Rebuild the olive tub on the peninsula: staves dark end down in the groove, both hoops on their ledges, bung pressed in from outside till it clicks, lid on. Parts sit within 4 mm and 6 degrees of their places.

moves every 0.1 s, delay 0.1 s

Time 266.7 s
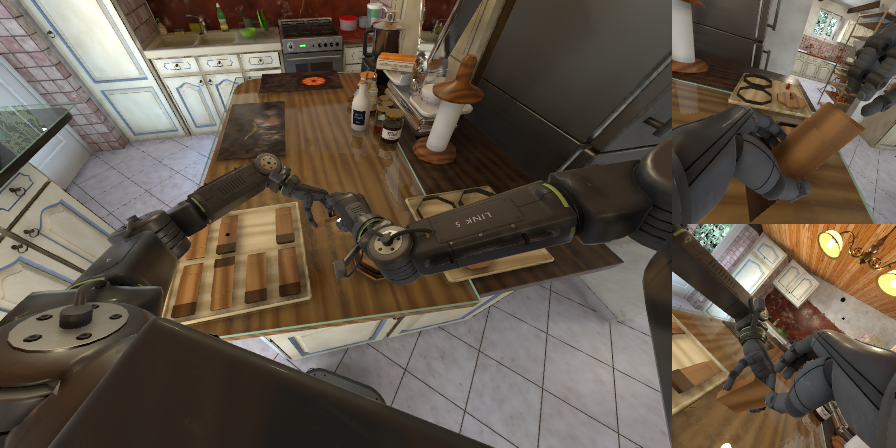C552 R499599330476584549464445575024t513521604i520558605m505558605r492534556l482533550e584539285 L492619344536555425410500457049t514492605i517431605m503431605r490429602l477435592e414589307 E518552

R494524514e499534504
R495519510e501531502
R498511505e500520501
R499506501e502511500
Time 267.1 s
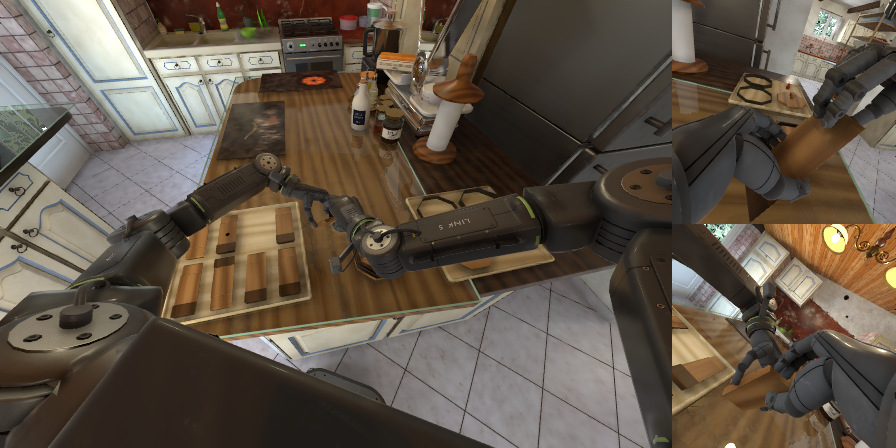C552 R496606336475584548463446576024t513521604i520558605m505558605r492534556l482533550e583548287 L492619344536555425410500457049t514492605i517431605m503431605r490429602l477435592e414589307 E518552

Lt499488499
hold
Rt500505500i500495500m500495500
hold
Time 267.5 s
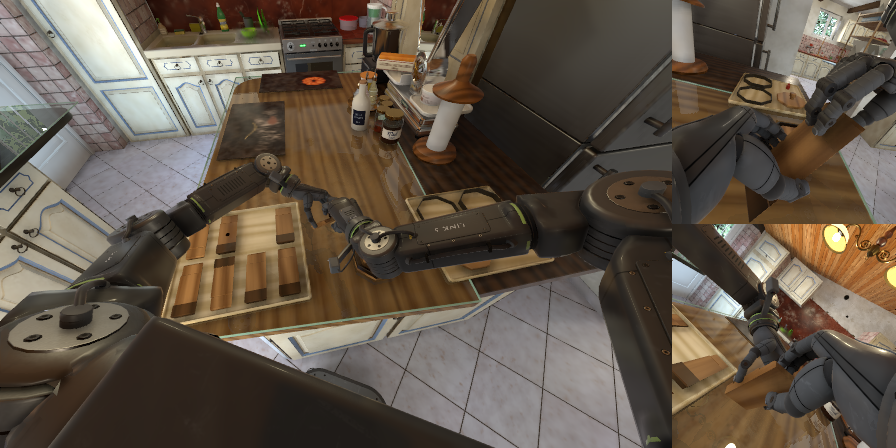C552 R496608336475584548463446576024t513521604i520558605m505558605r492534556l482533550e583552287 L492619344536555425410500457049t513493605i517431605m503431605r490429602l477435592e413589307 E518552

Ri500494500m500495500
Rt500504500i500494500m500495500
Rt500504500i500494500m500495500
Rt500504500i500494500m500495500
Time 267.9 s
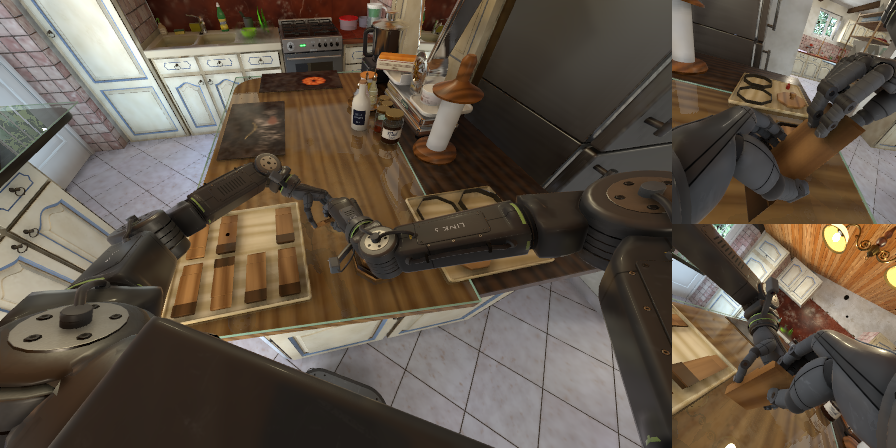C552 R496608336475584548463446576013t513526604i520551606m505552605r492534556l482533550e583552287 L492619344536555425410500457049t513493604i517431605m503431605r490429602l477435592e414589307 E518552

Rt500501500i500494500m500495500
Rt500499500i500494500m500495500
Ri500499499m500494500
Rt500507498i499497498m500499498
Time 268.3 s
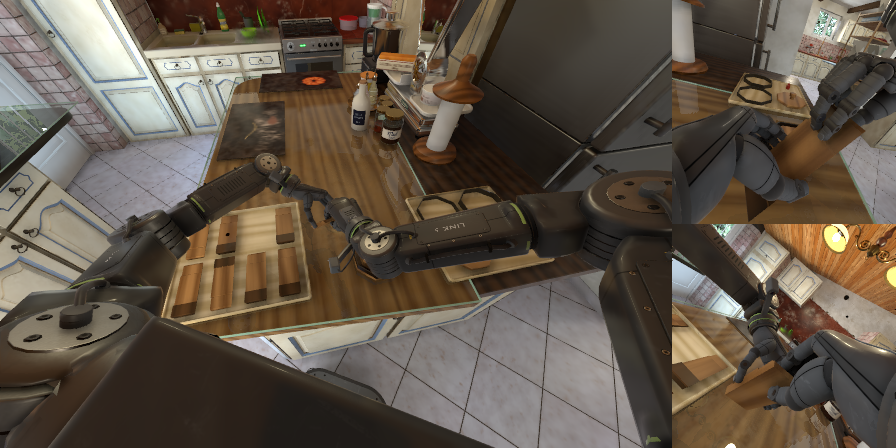C552 R496608336475584548463446576006t513527605i520545606m505546606r492534556l482533550e583552287 L492619344536555425410500457049t513493604i517431605m503431605r490429602l477435592e414589307 E518552

Rt501513496i499497498m500499497r500500498l500500498
Rt501517494i499497498m500498497
Rt501515495i499497498r500500497l501500498 Lt500494500i500504500m500502500
Ri499496498l501500498 Lt501500500i500500501m500501500r500501500
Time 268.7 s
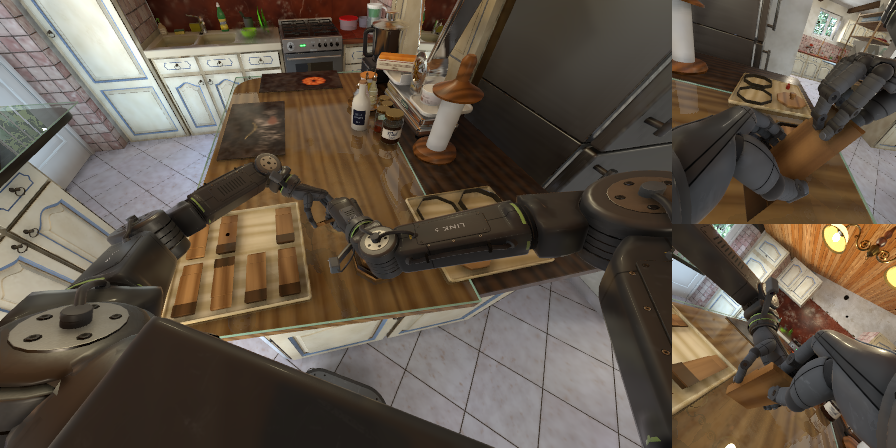C552 R496608336475584548463446576003t513528604i520543606m505544604r492534554l482533549e583552287 L492619344536555425410500457049t512492604i517431605m503431605r490429602l477435592e413589307 E518552

Rt501513496i499496498r500500498 Lt500501500i500499500m500499500r500499500l500499500
Ri499496498m499497499r500500498l500500498 Lt500501500i500498500m500498500r500498500l500498500
Lt500502500i500498500m500497500r500497500l500497500
Rt502514496i499497498r500500498l500500498 Lt500502500i500497500m500497500r500496500l500496500
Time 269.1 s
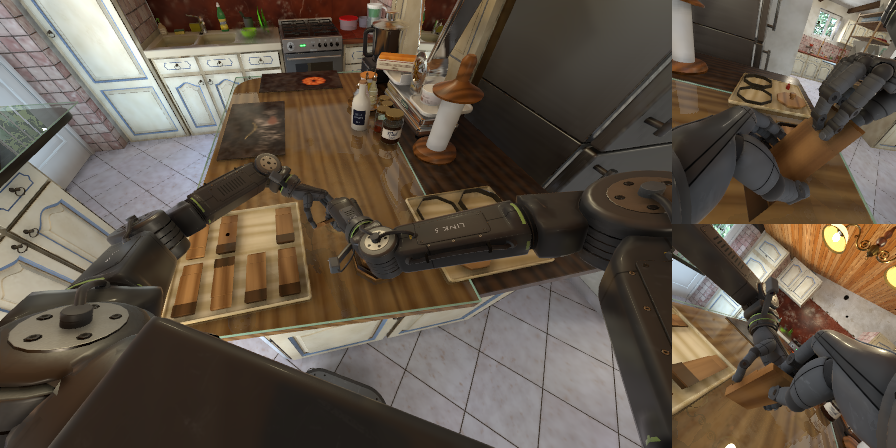C552 R496608336475584548463446576003t512528604i520543606m505545604r492534552l482533547e583552287 L492619344536555425410500457053t513495604i517429606m503429605r490429602l477434592e413589307 E518552

Lt500507500i500492500m500492500r500492500l500488498
Rt503514496r500500498l500501498 Lt500506500l500488498
Lt500504500
Ll500497499
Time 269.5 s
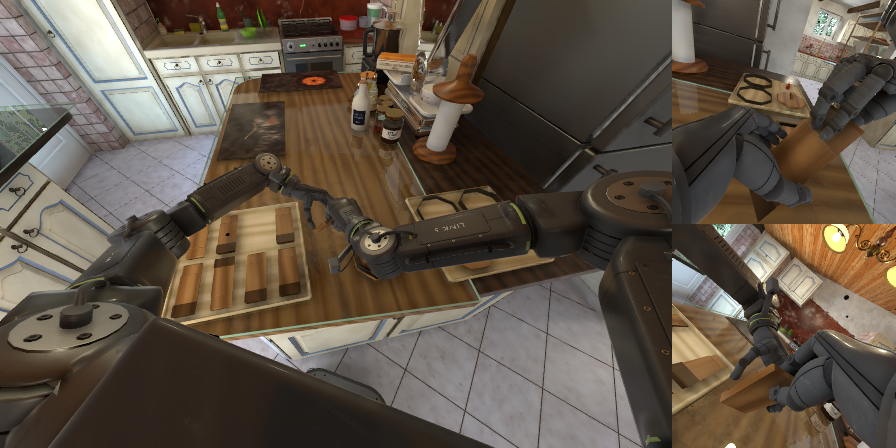C552 R496608336475584548463446576003t511528604i519543606m505545605r492534549l482534545e583552287 L492619344536555425410500457065t513500605i517422606m503422605r490421602l477422590e413589307 E518552

Ri500497498r500501499l500501499 L498495505e503494506
L492487516e505484513
R507498501498504500500 L483481518504499501500e494475511
R519496505494510500500 L472481508511498504500e475471499
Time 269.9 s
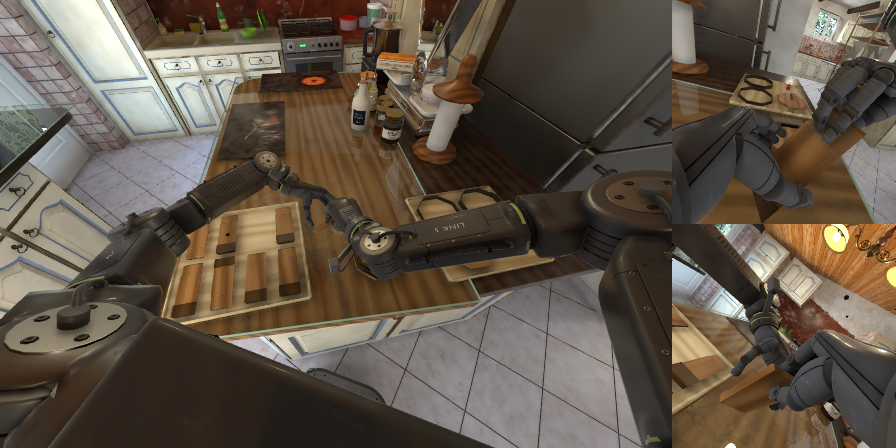C552 R496608336475584548463446576003t511528605i520542606m505545605r492534548l482535543e583552287 L491618346536555425410500457068t512501604i517421606m503421605r490420602l477419589e414587308 E518552

R530494508490516500500t504514495i499497498r499501499 L465485492518498507500
R536493509488520500500 L462490480521498509500
R538493509488522500500 L464497472522499509500
R539493510488523501500e507483495 L467504468522500509500
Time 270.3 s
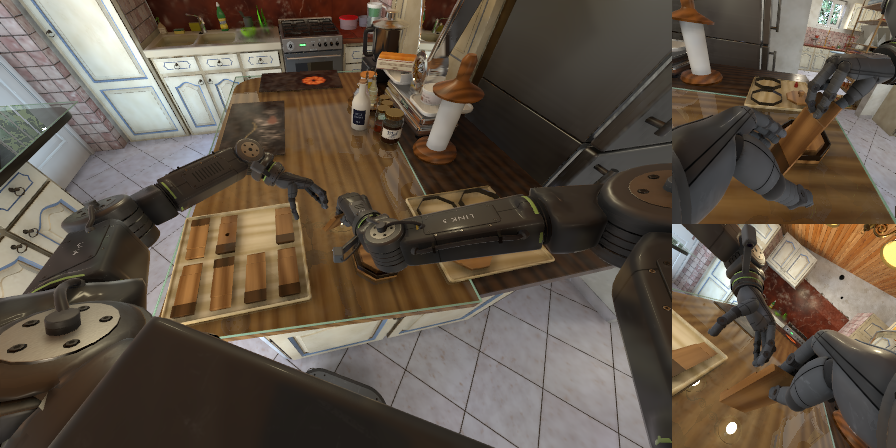C552 R504607339482588543475453585003t512528604i520542606m505545605r491535547l482535543e585548285 L481613347534568435411501455068t512501605i517421606m503421605r490420602l477419589e403578305 E518552

R539494511487523501500 L473511466522502509500
R540494512487522500500 L479518465521503510500
R540495512487522500500 L485524465520505510500
R539495512487522500500 L490529466520506510500
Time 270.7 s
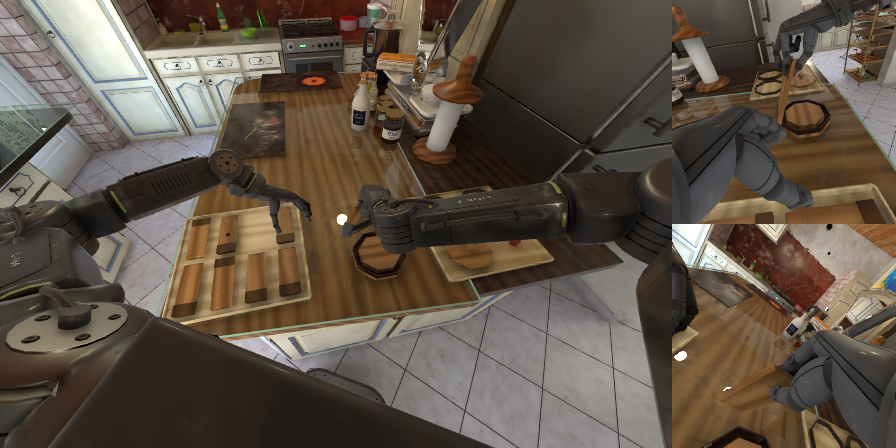C552 R517606343491594533499466594003t512528604i520542606m505545605r491535547l482535543e588543284 L471617337525586455410503456068t512501605i517421606m503421605r490420602l477419589e389570294 E518552

R538498511487522500500e502489497 L494531468520508509500
R537500511487522500500 L496533470520509509500
R534505510487522500500 L496533473520510508500
R530509509487522500500e491499505 L496532477520511508500
